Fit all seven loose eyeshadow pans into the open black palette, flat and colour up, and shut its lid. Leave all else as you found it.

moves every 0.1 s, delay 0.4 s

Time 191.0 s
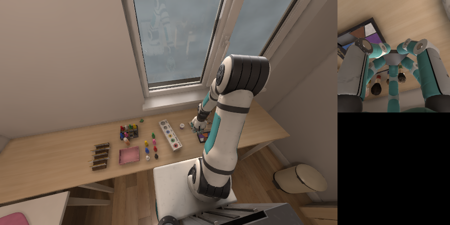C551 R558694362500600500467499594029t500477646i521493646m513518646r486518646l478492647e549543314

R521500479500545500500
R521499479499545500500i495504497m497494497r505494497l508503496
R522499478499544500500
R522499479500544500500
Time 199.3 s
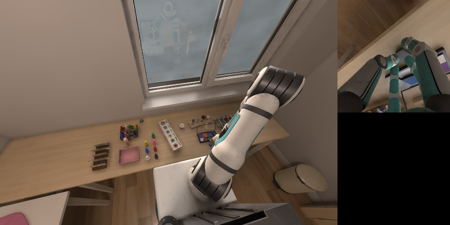C551 R593713336500600500481500598029t500510641i531493655m517524654r485524655l471495654e577552314

Rt500486510i495498476m496493476r501496476l506497476
Rt500482512i498497461m500499460r499498460l502495461
Rt500486509i509494462m506508462r494506462l492493462
hold
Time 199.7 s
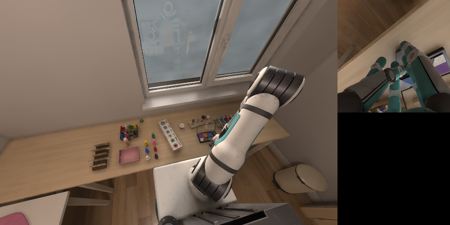C551 R593713336500600500481500598031t500523632i524496655m514520655r488521655l475498655e577552314

Rt500491505m501504488r498505491
Rt500494503i504499497m502503497r498503497l496498497
Rr499502498
R499503499r499501498
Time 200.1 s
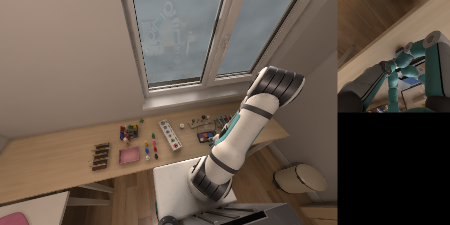C551 R593713336500600500481500598018t500507643i520494614m513517615r487517615l480494614e577552314

R499508499
R500512500
R500514500
R500515499
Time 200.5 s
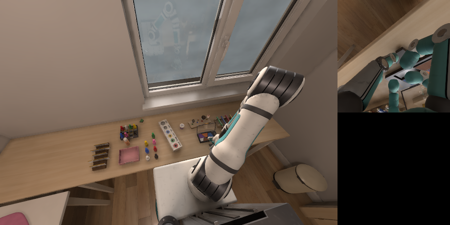C551 R593713336500600500481500598020t500500646i526492608m516521609r484522609l475492608e577552314

R500514499
R500511499
R500507499
R499504502
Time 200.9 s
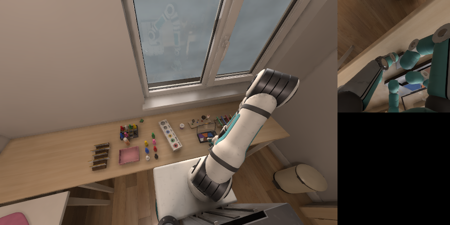C551 R593718336499600500481500598020t500500646i526492608m516522609r484522608l474491608e579556317

R498502505
R498500507
R498499508
R498499508
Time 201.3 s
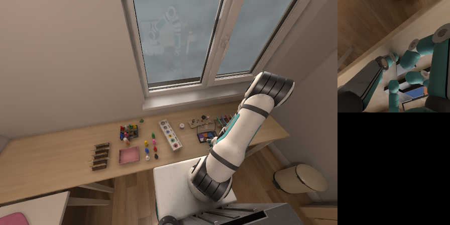C551 R593723336500600500481500598020t500500646i526492608m516522609r484522608l474491608e582560320

R498499508
R498499509
R498499508
R498499508
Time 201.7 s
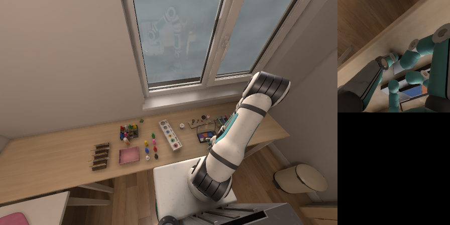C551 R592723339500600500481500598020t500500646i526492608m516522609r484522608l474491608e581561322

R499499508
R499499507
hold
hold
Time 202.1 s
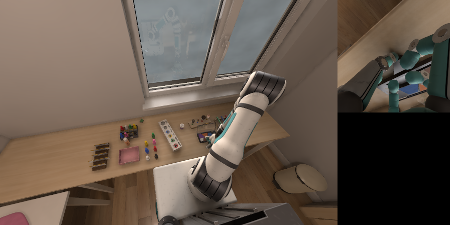C551 R592723343500600500481500598020t500500646i526492608m516522609r484522608l474491608e579561324

hold
R500498500t500502499
R500497500
hold
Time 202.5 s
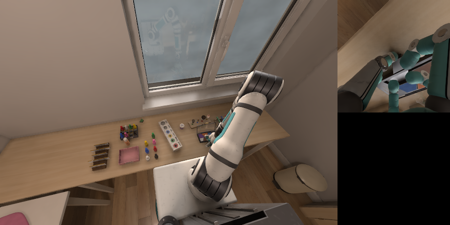C551 R591723345500600500481500598021t500499647i526492608m516522609r484522608l474491608e578561325

hold
Rt500503498
hold
hold
Rt500503499
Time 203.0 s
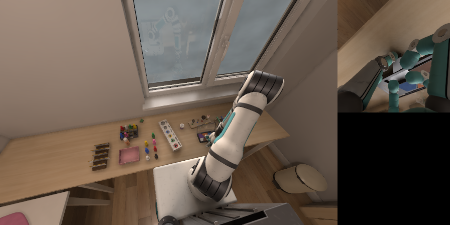C551 R591722345500600500481500598021t500499647i526492608m516522609r484522608l474491608e578561324

R499498500
R499496500
R500496500t500503498
R500497501
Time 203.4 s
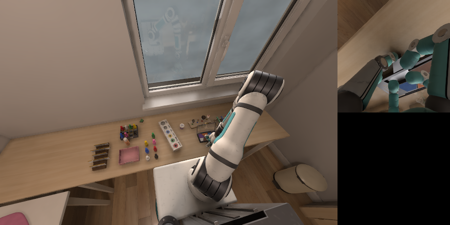C551 R591722345500600500481500598020t500499647i526492608m516522609r484522608l474491608e578561324

R500497501
R499497501
R499496501
R499496501
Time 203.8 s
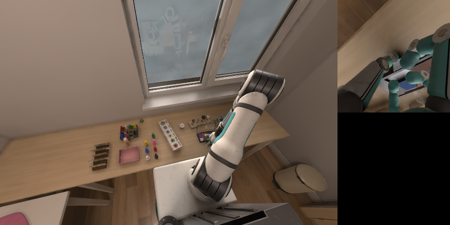C551 R591721346500600500481500598020t500500647i526492608m516522609r484522608l474491608e578560324

R499496502
R499497502
R500497502
R500496502t500501500
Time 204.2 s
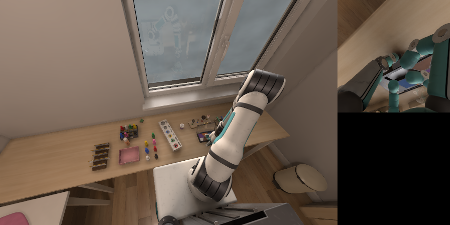C551 R591720346500600500481500598020t500501646i526492608m516522609r484522608l474491608e577559323

R499496503
R499497503
R499498503
R499498503t500500499
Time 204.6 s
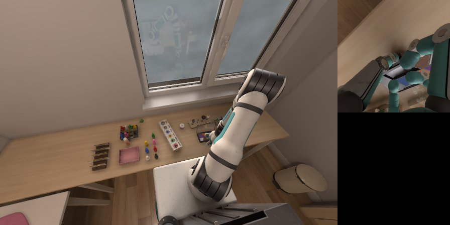C551 R591719347500600500481500598021t500501646i526492608m516522609r484522608l474491608e576558323

R499497503
R499498503t500499500
R499498504
R499498504
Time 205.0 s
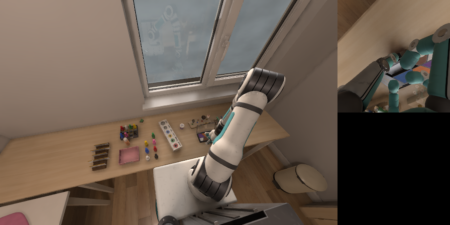C551 R591717349500600500481500598021t500501646i526492608m516522609r484522608l474491608e575558323

R499498504
R499497504
R499490503
R499483502
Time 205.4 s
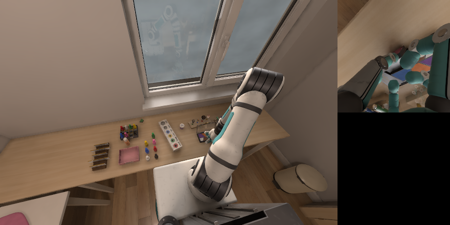C551 R590717350500600500481500598020t500500646i526492608m516522609r484522608l474491608e574557323

R499478502
R499478503
R499485502
R500494500
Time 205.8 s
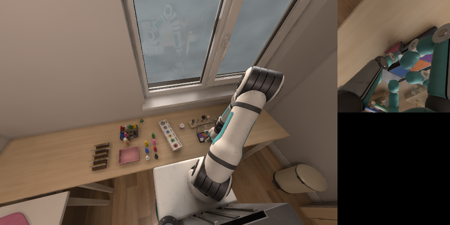C551 R590714352500600500481500598020t500500646i526492608m516522609r484522608l474491608e573556322

hold
hold
Rt500499501i500500501l500500501
Rt500487506i503499511m502503511r498503511l497499511
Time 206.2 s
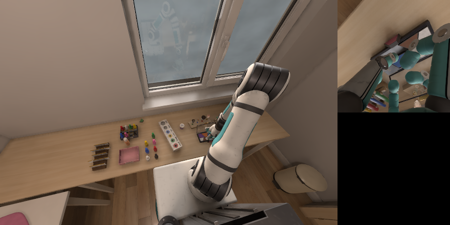C551 R590707354500600500481500598020t500500646i526492608m516522609r484522608l474491608e570551318

Rt500457510i519494531m512516530r488516531l481494531
Rt500434506i544485537m527538537r473538538l456486537
Rt500426495i553482526m533545526r467546526l447483526
Ri539487510m524533510r476533510l461487510
hold
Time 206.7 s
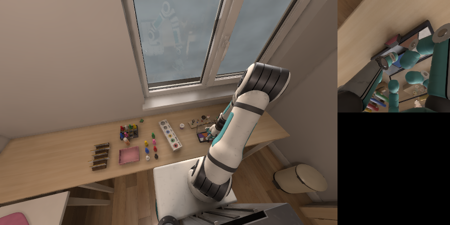C551 R590707353500600500481500598022t500497648i526492611m516522611r484522610l474491611e570551318

Rt500491496i508497498m505507498r495507498l491497498
Rt500496498m503504499l495499499
Rt500501499i500500499m500500499r499501499l500500499
Rt500506500i496502500m497496500r503496500l505502500
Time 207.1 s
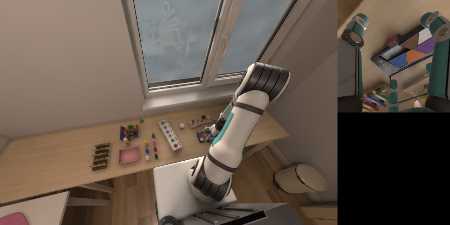C551 R590707353500600500481500598146t500419651i577475648m548565648r452566648l423475648e570551318

Rt500509500i492503500m494492500r505493500l509503500
Rt500510500i491503500m494492500r506492500l510503500
Rt500510500i490503500m494491500r506492500l510503500
Ri490503500m494492500r506492500l510503500
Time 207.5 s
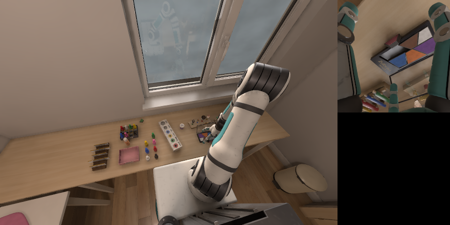C551 R590707353500600500481500598158t500411647i584472647m552572647r448572647l415473647e570551318

Rt500505500i489503500m493491500r506491500l510503500
Rt500505500i489504500m493491500r506491500l510503500
Rt500506500i489504500m493491500r506491500l510504500
Rt500508500i489504500m494491500r506491500l510504500
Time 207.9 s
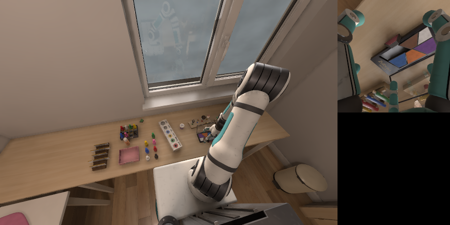C551 R590707353500600500481500598138t500423647i573476647m545562647r455562647l427476647e570551318

Rt500508500i489503500m493491500r507491500l511504500
Rt500509500i489503500m493491500r507491500l511503500
Rt500509500i489504500m493490500r507491500l511503500
Rt500509500i489504500m493490500r507491500l511503500
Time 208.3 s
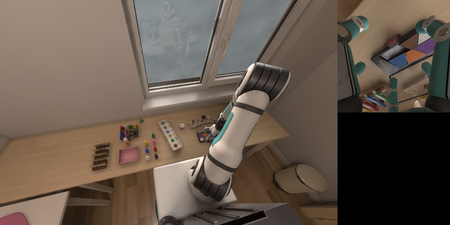C551 R590707353500600500481500598116t500430647i561480647m537551647r462552647l439480647e570551318

Rt500509500i489504500m493490500r507491500l511504500
Rt500509500i495502500m497495500r507491500l510503500
Rt500510500i495502500m497495500r504495500l506502500
Rt500511500i496501500r503496500l504501500
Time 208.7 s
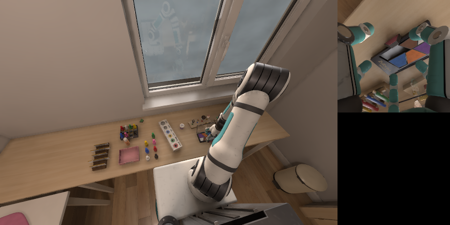C551 R590707353500600500481500598091t500440647i548484647m529541647r470542647l451484647e570551318

hold
Rt500506500
Rt500503499i497501499m498498499r502497499l503501499
Rt500503500i499500500m499500500r500500499l501500500
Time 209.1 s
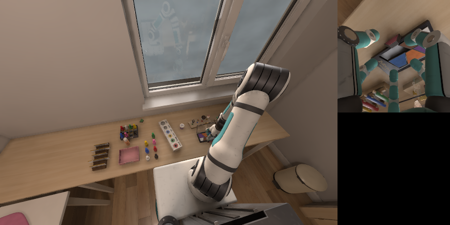C551 R590707353500600500481500598069t500452647i539488647m524532647r477532647l463488647e570551318

hold
Rt500502500r499501500l499500500
hold
hold
